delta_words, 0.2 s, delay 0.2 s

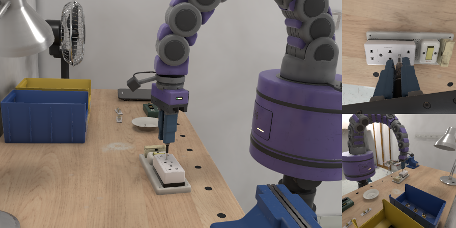R 9 329 886, 0 100 0, -47 0 88, 14. Base. Camera 443, 2 29 96, 100 -6 0

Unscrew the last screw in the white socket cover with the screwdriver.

R right 2 down 4 near 2 ccw 35 close 9 B500500500
